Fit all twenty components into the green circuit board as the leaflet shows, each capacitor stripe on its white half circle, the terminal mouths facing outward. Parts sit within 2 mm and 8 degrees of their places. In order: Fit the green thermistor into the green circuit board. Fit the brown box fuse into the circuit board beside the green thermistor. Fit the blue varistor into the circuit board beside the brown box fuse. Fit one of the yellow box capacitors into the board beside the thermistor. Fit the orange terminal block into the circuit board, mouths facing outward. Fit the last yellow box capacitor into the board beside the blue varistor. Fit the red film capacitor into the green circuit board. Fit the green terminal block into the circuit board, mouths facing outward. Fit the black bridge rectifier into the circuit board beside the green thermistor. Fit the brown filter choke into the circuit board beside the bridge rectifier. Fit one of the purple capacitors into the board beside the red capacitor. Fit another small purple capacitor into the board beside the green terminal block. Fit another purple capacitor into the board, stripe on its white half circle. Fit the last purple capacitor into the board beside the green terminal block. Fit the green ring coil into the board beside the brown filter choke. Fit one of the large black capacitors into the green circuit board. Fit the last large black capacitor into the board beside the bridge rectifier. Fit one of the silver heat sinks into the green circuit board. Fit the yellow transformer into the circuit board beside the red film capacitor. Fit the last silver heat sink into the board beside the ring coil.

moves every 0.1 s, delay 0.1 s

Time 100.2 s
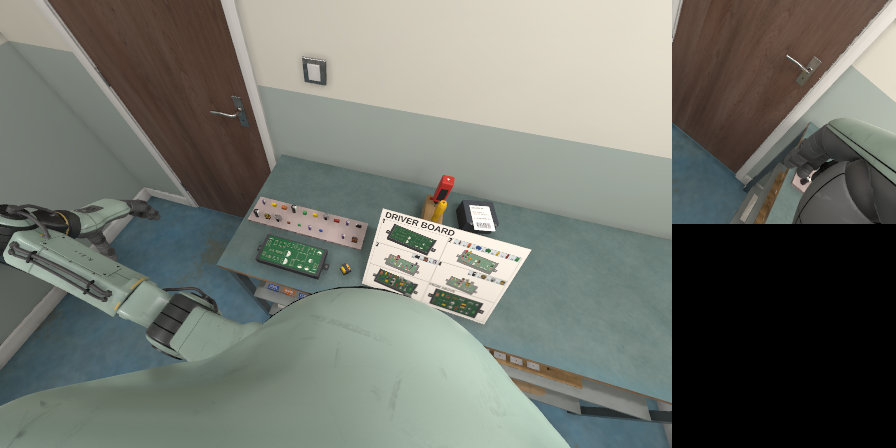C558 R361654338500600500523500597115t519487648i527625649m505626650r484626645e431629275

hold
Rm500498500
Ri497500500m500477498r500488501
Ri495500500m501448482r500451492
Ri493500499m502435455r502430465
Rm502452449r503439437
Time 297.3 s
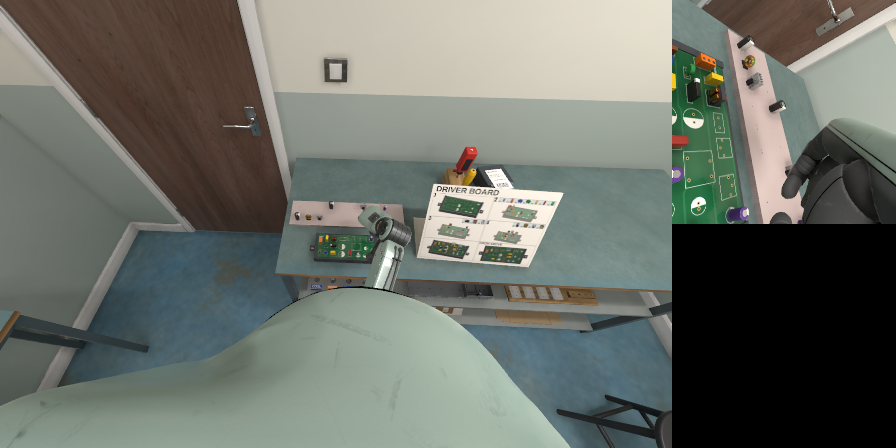C558 R536711377530592525441497581011t523536633i522579637m508552590r487549580e510664261

Rt500458512i498539507
Rt498471502i500522500
Rt497485498i501511498
Rt497494498
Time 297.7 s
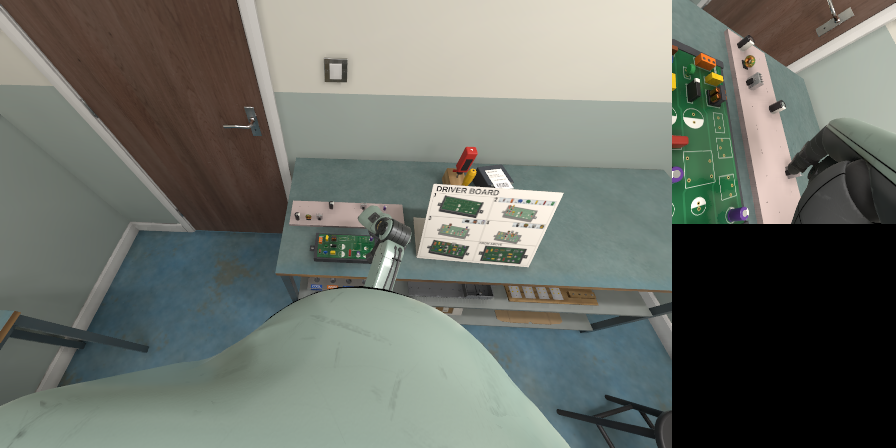C558 R536711377530592525441497581075t522493649i519621650m508552590r487549580e510664261

hold
Rt499503501i499497501
Rt500507501i500494501
Rt500510501i499491501
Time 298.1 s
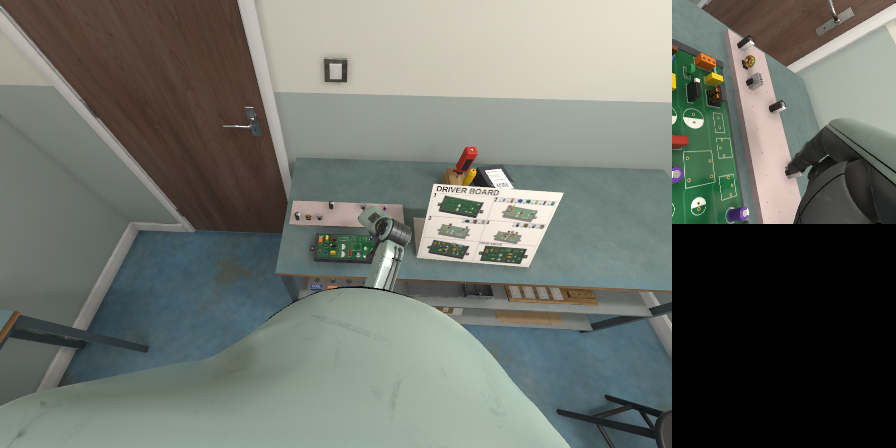C558 R536711377530592525441497581078t519489648i520621650m508552590r487549580e510664261

Rt500511500i500491500
Rt500511500
Rt500510500i500499498
Rt500510500i500497499
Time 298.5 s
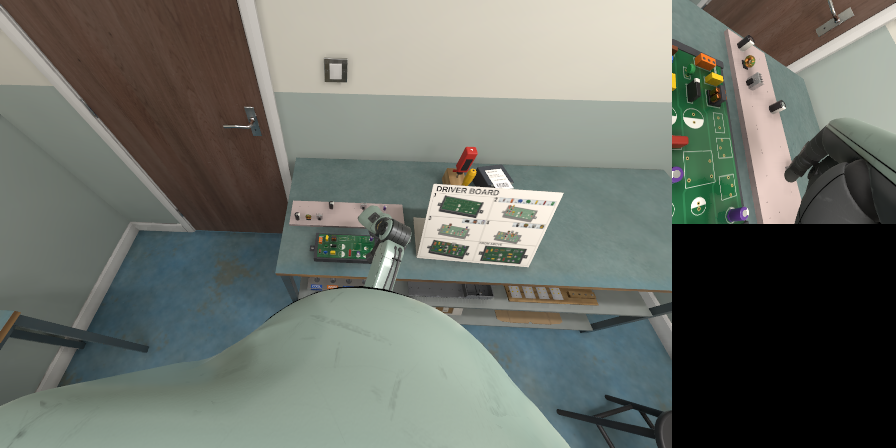C558 R536711377530592525441497581059t519503649i520609651m508552590r487549580e510664261

Rt500511500i500493500
Rt500510500i500490500
Rt500510500i500490500
Rt500509500i500490500
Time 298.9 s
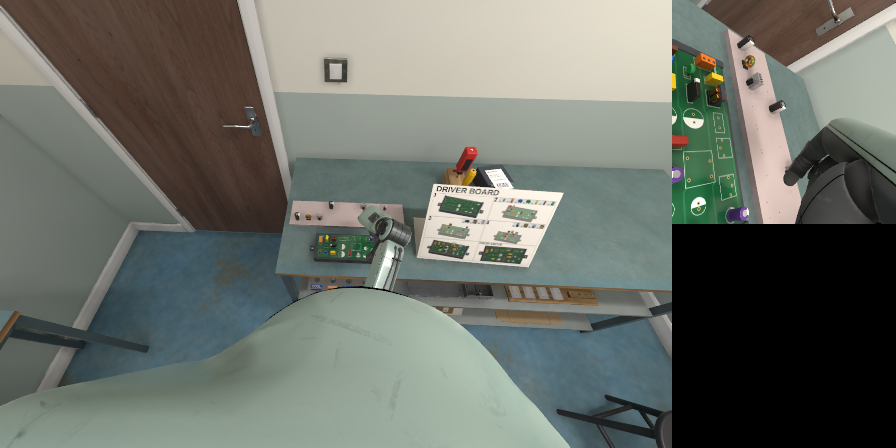C558 R536711377530592525441497581042t519515649i519601650m508552590r487549580e510664261

Rt500509500i500490500
Rt500509500i500489500
Rt500509500i500489500
Rt500510500i501489500
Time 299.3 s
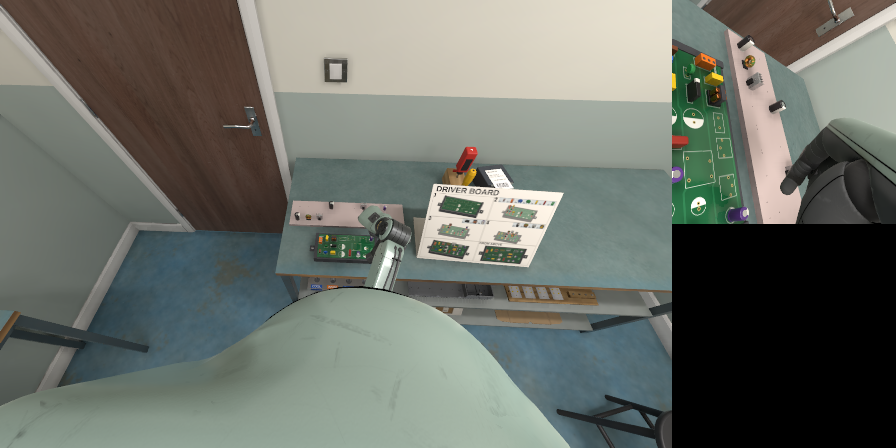C558 R536711377530592525441497581025t519526649i520589650m508552590r487549580e510664261

Rt500504500i500493500
Rt501504500i501493500
Rt500501499i500496499
Rt501506498i501493498m500500498r500500499
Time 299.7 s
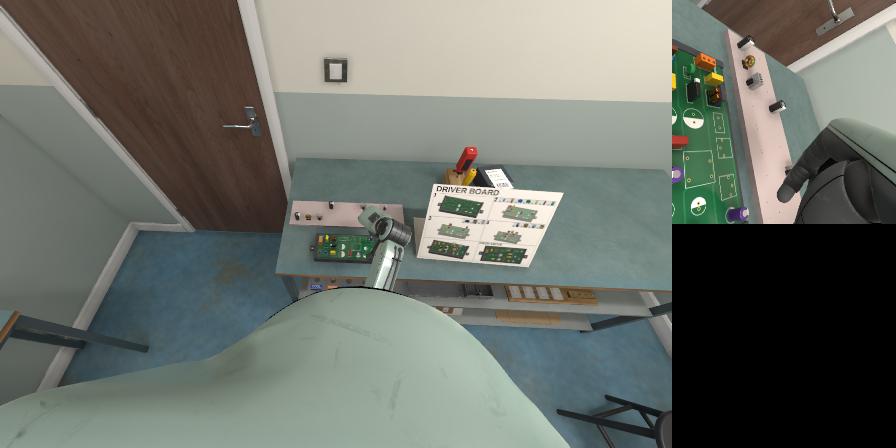C558 R536711377530592525441497581013t519533649i520579651m508552590r487549580e510664261

Rt500502500i500499500m499500500r500499500
Rt500501500i500498500
Rt500504499i501495499m500500498r500500498
Rt500499500i500501500m500500501r500501500
Rr500500501
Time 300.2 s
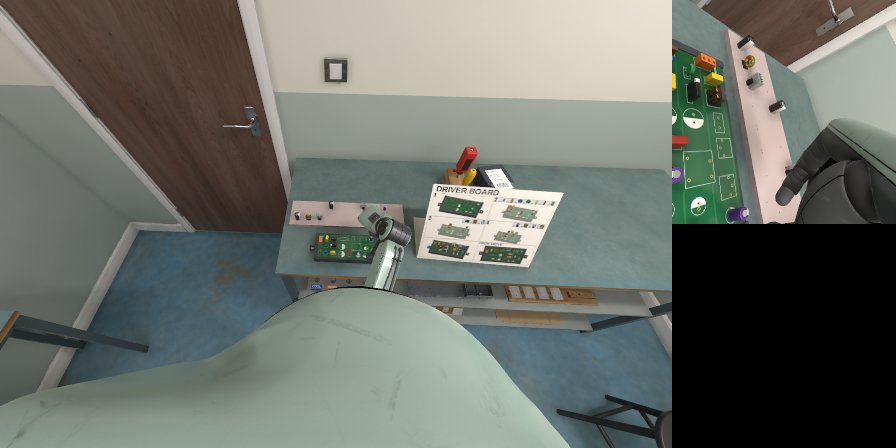C558 R536711377530592525441497581007t520537648i521574650m507552589r487548579e510664261

Rm500500502
R500500502t500499501r500500501
R503501507501497499500
R504502510501496499500
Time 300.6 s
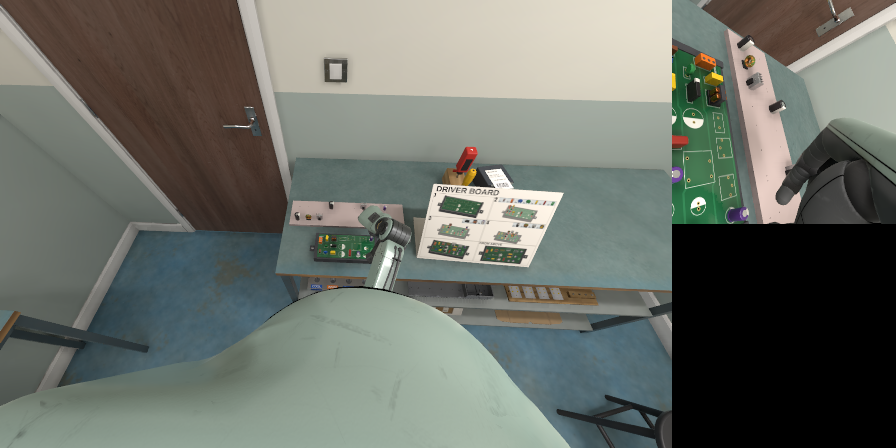C558 R537711378530592525441497581010t520535648i521576650m508552590r487548580e510664262

R503501506501498499500
hold
R500500499500500500500
hold
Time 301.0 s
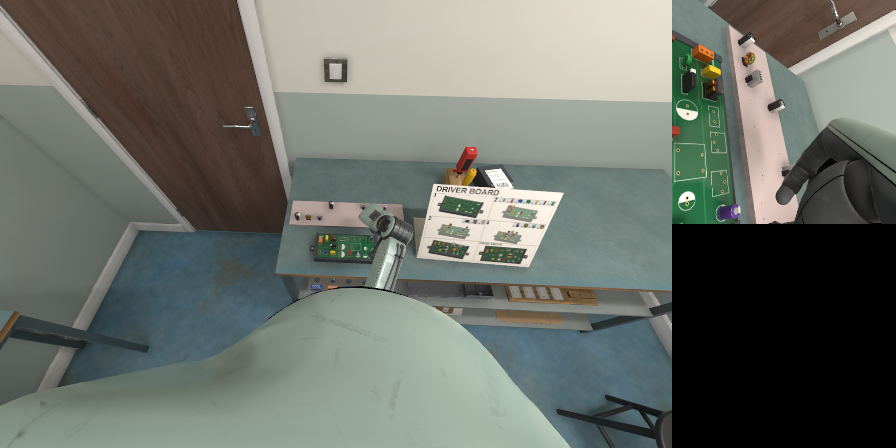C558 R538712380530591528438497579010t520535649i521576650m508552590r487548580e511664264

hold
R500500500e500504500
Re500509501
Re501513501
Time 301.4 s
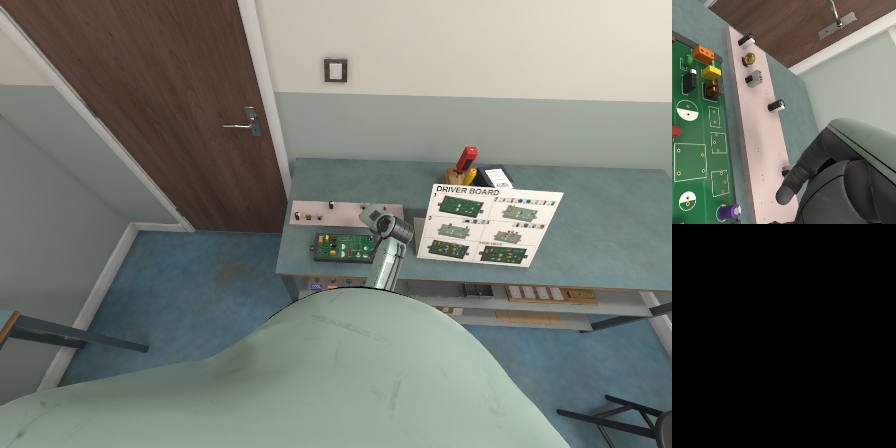C558 R538711380530591527438497579010t520536649i521576650m508552590r487548580e511664264

Re501515502
Re501515502
Re501512502
hold
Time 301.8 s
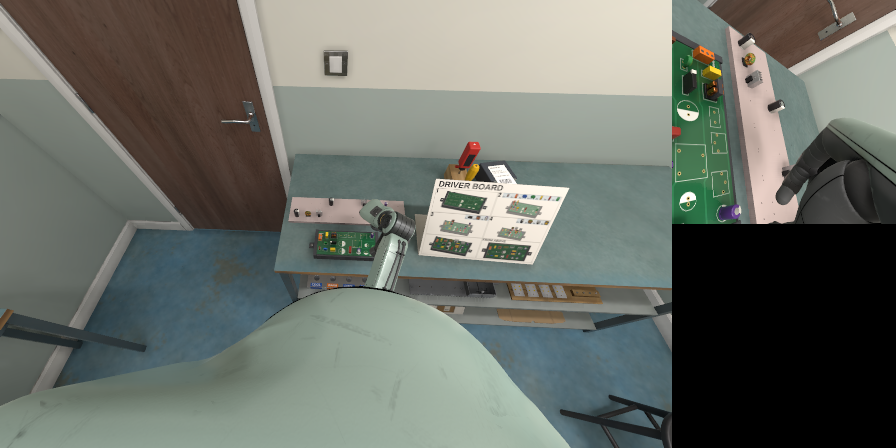C558 R538705380530591528438497579010t520536649i521576650m508552590r487548580e512663264

R500501500e501504501
R500501500
hold
hold
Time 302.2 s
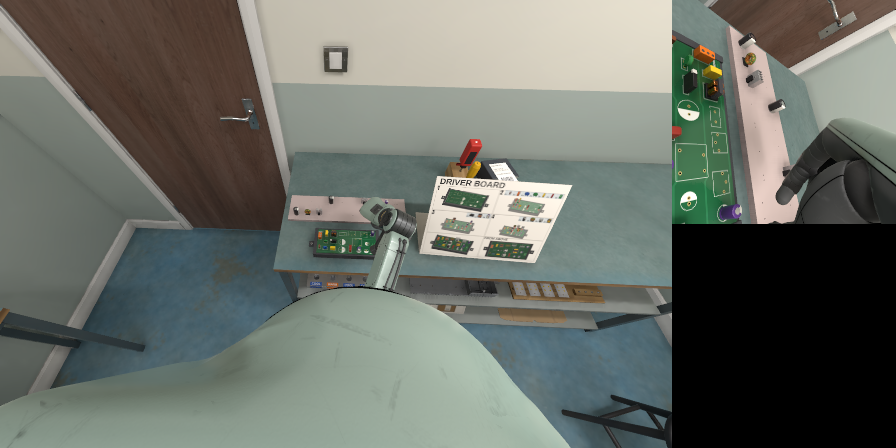C558 R538702380530591527438497579010t520536649i521576650m508552590r487548580e512663265

hold
R506502513502494499500
R512504528503489497500
R517505538504485496500
